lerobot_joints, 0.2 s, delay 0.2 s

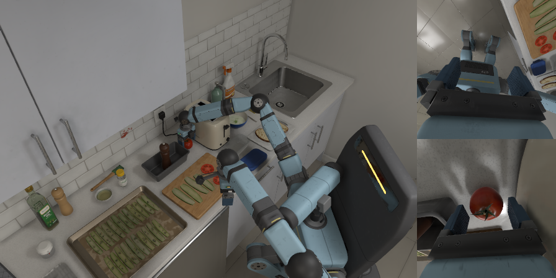R joints -30 135 4 79 137 -71 39, 596 -631 50, 0 0 -100, -71 -71 0, 78. L joints 152 8 -109 78 -29 98 -116, 432 -27 357, 0 0 -100, 0 -100 0, 94. Torso joints 83. Camera 526 723 1344, -3 -72 -69, -100 5 -1
{"right_j1.pos": -29.8, "right_j2.pos": 135.4, "right_j3.pos": 3.6, "right_j4.pos": 78.7, "right_j5.pos": 137.4, "right_j6.pos": -70.8, "right_j7.pos": 39.3, "right_grip.pos": 83, "left_j1.pos": 152.3, "left_j2.pos": 7.7, "left_j3.pos": -109.0, "left_j4.pos": 78.2, "left_j5.pos": -28.9, "left_j6.pos": 98.1, "left_j7.pos": -116.0, "left_grip.pos": 100, "t1.pos": 83.4}

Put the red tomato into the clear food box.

{"right_j1.pos": -32.1, "right_j2.pos": 131.0, "right_j3.pos": 8.6, "right_j4.pos": 79.5, "right_j5.pos": 131.3, "right_j6.pos": -71.1, "right_j7.pos": 42.5, "right_grip.pos": 83, "left_j1.pos": 152.2, "left_j2.pos": 7.5, "left_j3.pos": -109.0, "left_j4.pos": 77.9, "left_j5.pos": -28.9, "left_j6.pos": 98.2, "left_j7.pos": -116.0, "left_grip.pos": 100, "t1.pos": 82.9}
